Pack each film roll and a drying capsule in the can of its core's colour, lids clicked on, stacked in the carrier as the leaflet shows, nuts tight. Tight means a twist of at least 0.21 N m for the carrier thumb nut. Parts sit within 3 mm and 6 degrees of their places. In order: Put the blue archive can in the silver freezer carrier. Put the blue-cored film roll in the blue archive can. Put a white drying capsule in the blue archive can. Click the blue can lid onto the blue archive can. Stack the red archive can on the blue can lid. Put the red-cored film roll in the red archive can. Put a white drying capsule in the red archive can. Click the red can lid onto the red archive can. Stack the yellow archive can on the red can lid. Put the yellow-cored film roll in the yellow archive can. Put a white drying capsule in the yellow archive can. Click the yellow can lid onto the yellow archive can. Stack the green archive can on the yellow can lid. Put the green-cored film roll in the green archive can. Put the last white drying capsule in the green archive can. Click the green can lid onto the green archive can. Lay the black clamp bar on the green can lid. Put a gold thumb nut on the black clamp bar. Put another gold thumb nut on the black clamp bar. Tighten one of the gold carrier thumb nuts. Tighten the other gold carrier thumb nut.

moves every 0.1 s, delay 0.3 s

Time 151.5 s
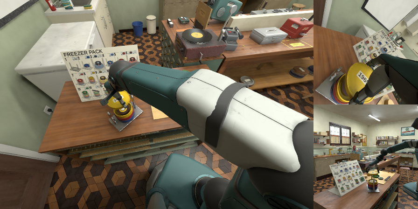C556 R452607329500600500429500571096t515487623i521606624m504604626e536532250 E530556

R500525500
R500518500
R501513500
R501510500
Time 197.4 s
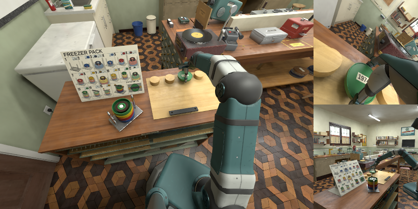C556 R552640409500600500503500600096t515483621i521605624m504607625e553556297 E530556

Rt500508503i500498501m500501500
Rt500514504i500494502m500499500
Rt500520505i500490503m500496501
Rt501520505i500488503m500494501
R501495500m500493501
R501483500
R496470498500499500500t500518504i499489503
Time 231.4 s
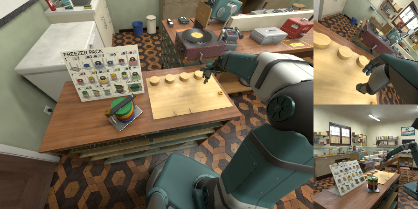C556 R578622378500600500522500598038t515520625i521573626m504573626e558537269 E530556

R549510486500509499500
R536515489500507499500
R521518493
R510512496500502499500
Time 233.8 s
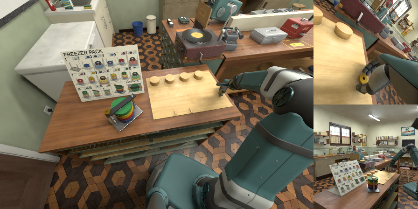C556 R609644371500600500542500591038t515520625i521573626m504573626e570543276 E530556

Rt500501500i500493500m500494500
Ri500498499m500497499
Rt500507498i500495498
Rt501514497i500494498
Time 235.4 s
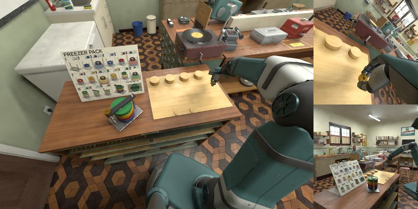C556 R587625376501600500526500596022t515527624i521564626m504564625e561538270 E530556

R443491502500489500500
R443490499500489501500
R443490496500490501500
R443490494500489501500
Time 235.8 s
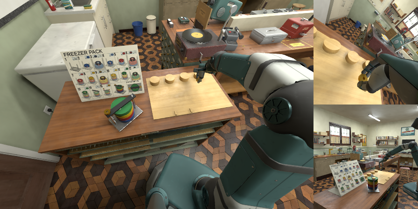C556 R563621379501600500510500599022t515527624i521564626m504564625e555536268 E530556

R443490492500489500500
R443490489500489501500
R444490487500489501500
R445490485500489500500
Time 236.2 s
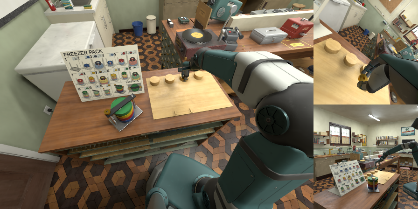C556 R539617377500600500493500600022t515527624i521564626m504564625e550535266 E530556

R446490483500489500500
R447490480500489501500
R447490477500489501500
R448490475499489501500
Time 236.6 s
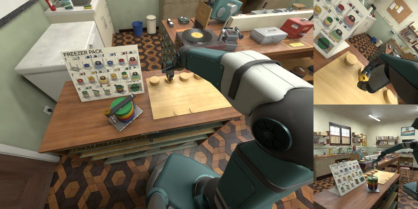C556 R515613372501600500477500597022t515527624i521564626m504564625e545534262 E530556

R449490474499489500500
R451490471500489501500
R452490469500489501500
R454490468500489500500
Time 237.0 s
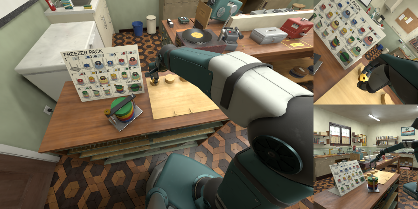C556 R493608362500600500461500592022t515527624i521564626m504564625e542533258 E530556

R457490468499490500500
R466492472499492501500
R475494479500494501500
R486497488
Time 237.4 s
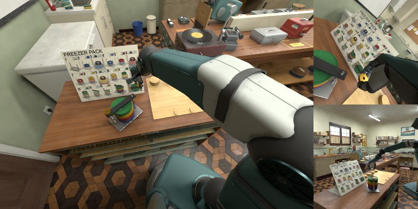C556 R474604349501600500446500584022t515527624i521564626m504564625e539533254 E530556

hold
hold
R499500499
hold
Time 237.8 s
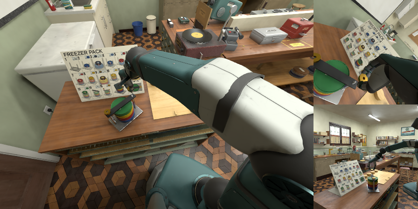C556 R465602342500600500440500580022t515527624i521564626m504564625e538532252 E530556

hold
hold
R500509500
R500517499
R500518500
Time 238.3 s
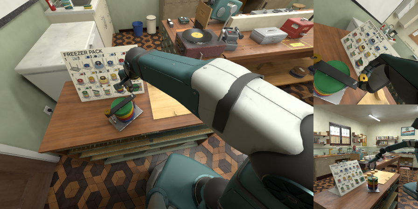C556 R465602342500600500440500580022t515527624i521564626m504564625e538532252 E530556

R500514500
R500509500
R500506499
R500505499
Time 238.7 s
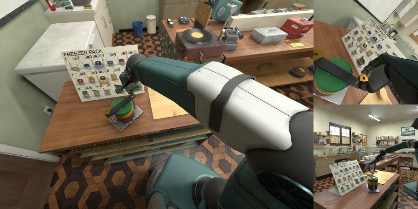C556 R465608342500600500440500580022t515527624i521564626m504564625e537533253 E530556

R500505500
R500506500
R500504500
R500502499
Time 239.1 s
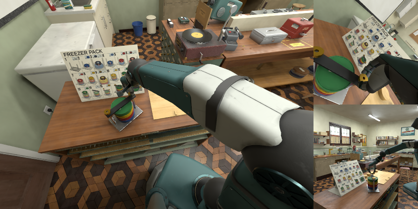C556 R465611342500600500440500580022t515527624i521564626m504564625e537533254 E530556

R500501499
hold
hold
Rt501507499i500494499m500498500
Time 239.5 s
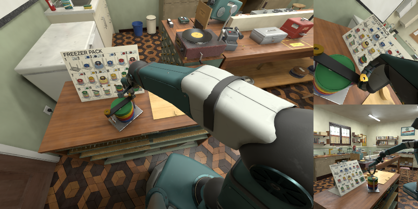C556 R465613342500600500440500580022t515527624i521564626m504564625e536533254 E530556

Rt499500500i500499500m500499500
Rt500498500i500502500m500502500
Rt500496500i500504500m500504500
Rt501494499i500509499m500508499
Rt501495500m500507500
Rt501498500i500504499m500504500
hold
Rt500501500i500499500
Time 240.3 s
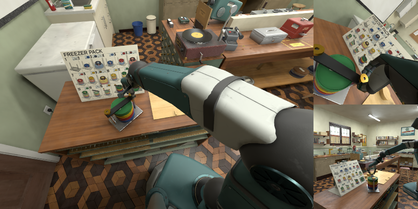C556 R465613342500600500440500580031t514523624i521569626m504569625e536533254 E530556

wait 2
R500494500t500488500i500512500m500512500
R500488500t500476500i500524500m500524500
R500484500t500470499i500526500m500533499
R501484500501498499500t500471495i500530494m500529496
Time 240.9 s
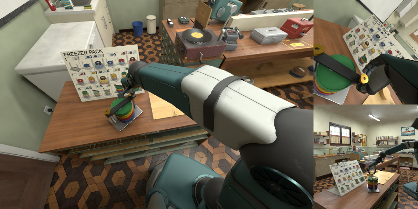C556 R465613342500600500440500580037t515521624i521573625m504573625e536533254 E530556

R505489501502491493500m500519495
R508493503504482486500t500488495
R511495505506472480500
R513493507507464476500t500497498
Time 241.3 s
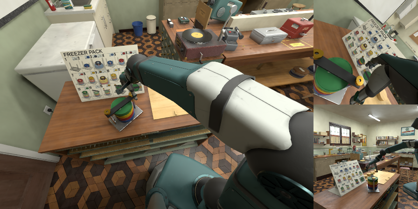C556 R465606342502600501437500578096t515488622i521606623m504609624e537532253 E530556

R512491510506460475500
R510491512505459475500
R506492512504458477500
R503491512503456479500
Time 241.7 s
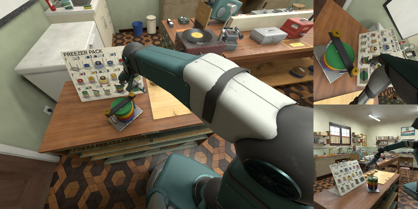C556 R471603345529594518412519543096t515480619i521614620m504614621e536533256 E530556

R500492512502455480500
R497494512501454481500
R493495511500454483500
R491496509499453485500
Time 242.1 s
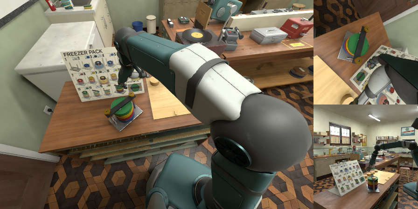C556 R473599351538580547415550485096t515480618i521614620m504614621e531537262 E530556

R489498507498452486500
R487500504497451487500
R485502500496451489500
R485502496495452491500
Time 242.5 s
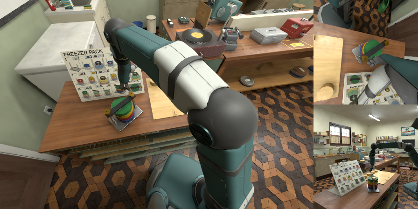C556 R469596356516573567460566437096t515480618i521614620m504614621e524541270 E530556

R488502495495460493500
R491503495496470496500
R495502497498484498500
hold
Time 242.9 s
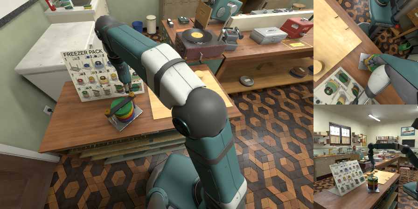C556 R461597355480578560523563426096t515480618i521614620m504614621e518547275 E530556

R500500500500499500500
hold
hold
hold
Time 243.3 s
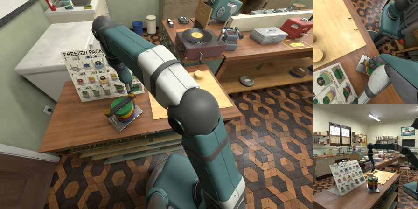C556 R459598354470580552540560431096t515480618i521614620m504614621e517549276 E530556

hold
R501511500
R503520500500504500500
R509514502500524500500
R516508505500545500500m501503500
R519507504501554500500i500505498
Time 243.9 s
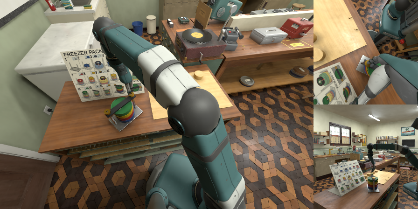C556 R459600354470580552540560431096t515480618i521614620m504614621e517548276 E530556

R520507501501556501500i500506497m502506499
R520507496501556501500i500507497m502508499
R519507492501556500500i501508497m502508499
R516507489500555500500i501508497m503509499
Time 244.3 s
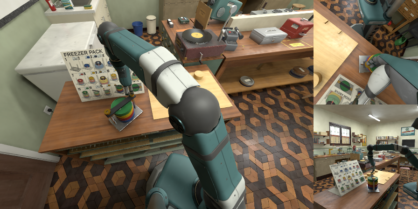C556 R466602355503580560497560420096t515480618i521609621m503610621e517549277 E530556

R513508485500555500500i501508496m503509498
R510508482500555500500i501508496m503509498
R506508480499556500500m503510498
R501508480498556499500i501508497
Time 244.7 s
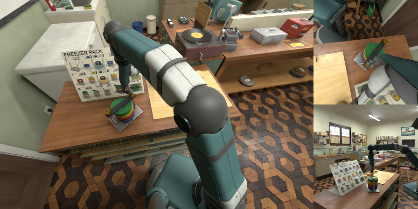C556 R475602350547580538438560450096t515480618i521611621m503611621e520547277 E530556

R496508480498555499500m503510499
R491507481498555499500i500508497
R488507483497555499500
R484508486497555499500m503510498
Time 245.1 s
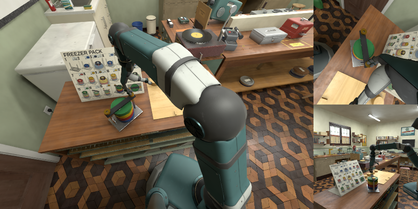C556 R478602340558581491420559514096t515480618i522613620m504613620e523543273 E530556

R481508489497556499500m503511498
R480508494497555499500i500504497m503511498
R479508498497555498500i499502498
R478508502497555498500i499500499m503512498
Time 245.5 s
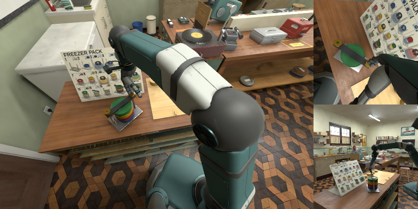C556 R472602332530582451456558569096t515480618i522616619m504613621e525540269 E530556

R479508505497556499500m503512497
R481508510498555499500i500498501m503513497
R483509513498555499500i500496502m503513497
R486509516498555499500
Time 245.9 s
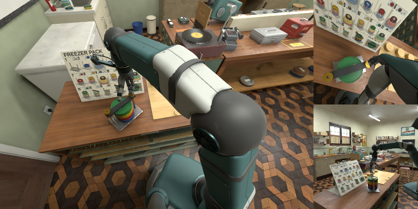C556 R461602331482581444522559578096t515480618i521619617m504612621e524540268 E530556

R490509519499556499500i500497502m502513497
R494509521500556500500
R498509521501555500500m501514497
R503509521501556501500m500514497
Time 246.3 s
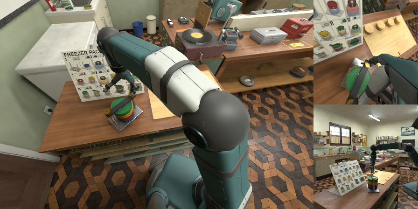C556 R454602337446580474572560534096t515480618i521615619m506613621e521543270 E530556

R506508520501552501500
R504508513501533501500m499514496
Rm499514496
R499509503502502502500
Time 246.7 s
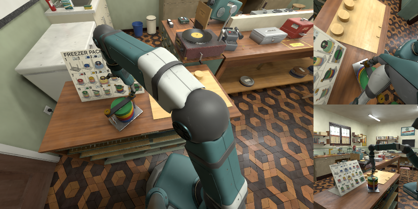C556 R454602347445581522574559468096t515480618i521614620m506613621e518546274 E530556

hold
hold
R498501503m499514497
R497495501502496502500
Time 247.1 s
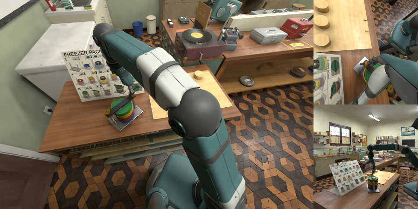C556 R456602350455581537562558448096t515480618i521614620m505614621e516548276 E530556

R495494494502477502500m499512496
R493495486501456502500m499507497
R494498481501446501500m500497500
R497499480501445501500m500489503
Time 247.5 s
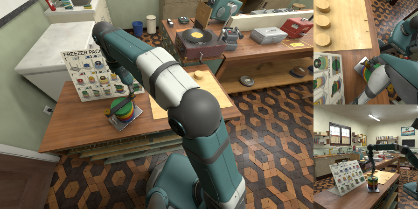C556 R455601350454581536563559450096t515480618i521614620m504620621e517548275 E530556

R502499480500445501500m501489503
R506500481500445500500t502500500m500492502
R510500483500445500500
R514500484500445500500
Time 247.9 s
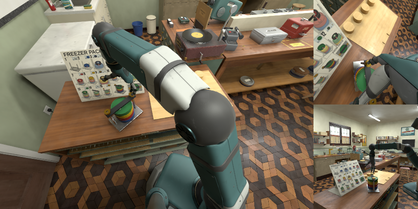C556 R452600341440580495580560506096t515479618i521614620m504622619e520544271 E530556

R517500488500445500500
R518500492500444500500
R519500496500444500500
R520500499500445500500
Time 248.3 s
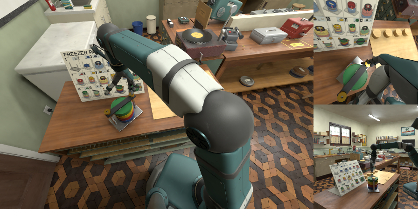C556 R457600332464580452548560564096t517480618i521614620m504615621e523541268 E530556

R520500504500445500500
R519500508500445500500
R516501512500445500500
R514501515500445500500
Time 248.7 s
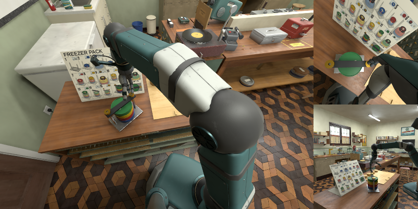C556 R468600329512580441484560578096t517480618i521614620m504615621e525541268 E530556

R510501518500445499500
R507500519500445499500
R502500519500445500500
R498500520500445500500
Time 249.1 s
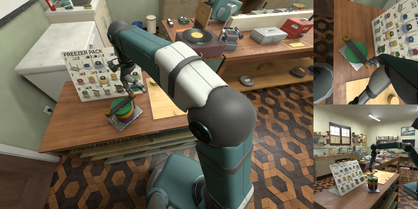C556 R476600335552580470431560540096t517480618i521614620m504615621e524542271 E530556

R493501519500445500500
R490500517500444500500
R487500514500444500500
R484500512500445500500
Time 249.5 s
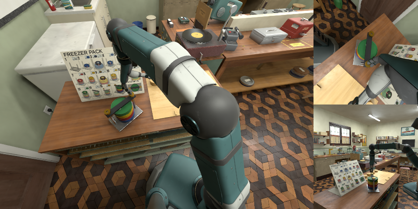C556 R478600346557580519424560475096t517480618i521614620m504615621e522545275 E530556

R481500508500445500500
R480500503500445500500
R480500499500445500500
R482501497500448500500
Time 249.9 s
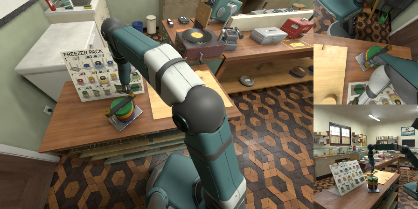C556 R471600354524580555469560427096t517480618i521614620m504615621e518548277 E530556

R489508497500468500500
R498514499500493500500
R508510502500522500500
R515509506501545500500
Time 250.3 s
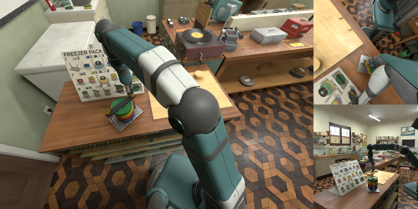C556 R460600354475580555533560427096t517480618i521614620m504615621e517548277 E530556

R519508504501555501500m501505499
R521508501501557501500i501505497m501506499
R520508497501557501500t499500500i501507497
R519508493501556501500t498500501m502507500
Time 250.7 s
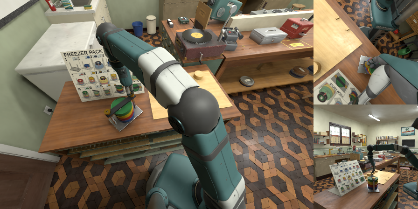C556 R463602355490581558515559421096t517480618i521610621m503610621e517549277 E530556

R516508489501556501500t498500500i501508497m502508500
R514509485500556500500
R510509483499556500500i501508497m502508500
R507509481499557500500i502508496m503509499
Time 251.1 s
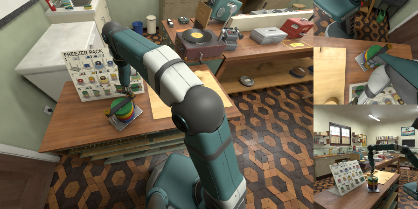C556 R473602352537580547451560437096t516480618i520610621m503611620e519548277 E530556

R502509480498556500500i501508496
R497509480498556499500i501508496m502509499
R493509481497556499500
R489508483497556499500m502510499
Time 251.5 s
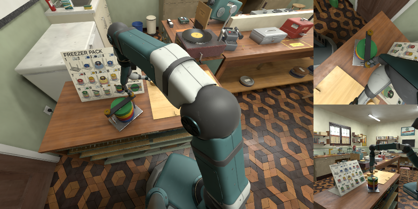C556 R478602343559581505419559497096t515480618i521612620m504612621e522544274 E530556

R485508486496556499500
R482508489496556498500
R480508493496556498500i499500500m502511498
R479509496496556498500i499496502
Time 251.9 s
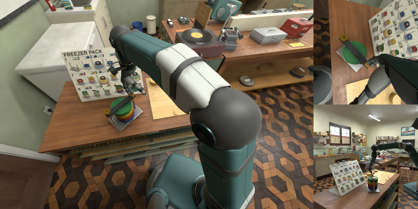C556 R474602333540582459443557559096t515480618i522617618m504613621e525541269 E530556

R479509500497556499500i499494503m503512498
R480509505497556499500
R481510509497556498500m503512497
R483510513497555499500
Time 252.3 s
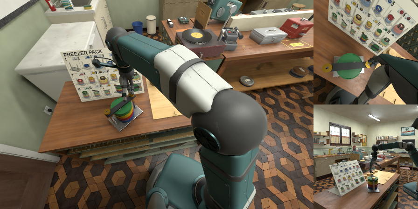C556 R464602330494581442505559581096t515480618i521619617m503613621e525540268 E530556

R486510516498556499500
R490510519499557499500m502512498
R494510520500556500500
R498510521500556500500m500513498
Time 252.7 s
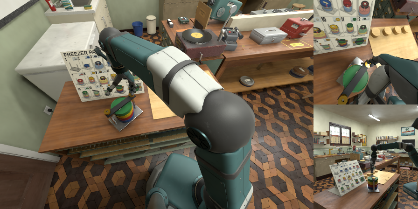C556 R455602335452580464563560550096t515480618i521614620m505613621e522542269 E530556

R503509521501557500500
R506509520501553501500m498514497
R504509513502533501500
Rm498515496
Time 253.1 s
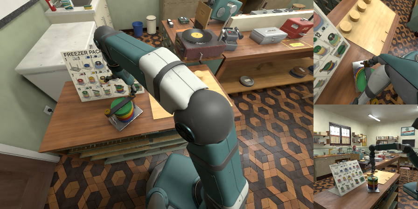C556 R453602345442581510579559485096t515480618i521614620m506613621e518546273 E530556

R499509503502503502500
hold
Rm498516496
R498508502
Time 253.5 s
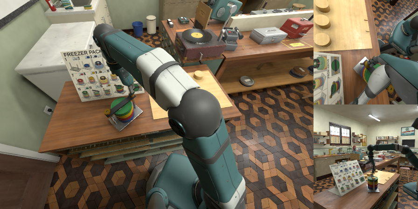C556 R456602350455581536563558449096t515480618i521614620m505613621e516548276 E530556

R498501502
R498495501502497502500
R496494493501477501500m498514495
R493496485501456501500m499509496
